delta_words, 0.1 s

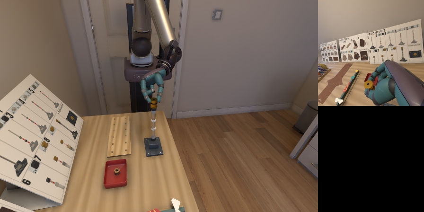R -11 296 501, 17 57 -80, -98 0 -20, 8, tips 13 30 124, 16 62 125, 7 44 63, -10 42 56, -22 41 52. Camera 533, 2 54 84, 100 -3 0

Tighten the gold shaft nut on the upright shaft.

R down 1 cw 7 close 8t508539481i508461477m500501499r500502499l500501499
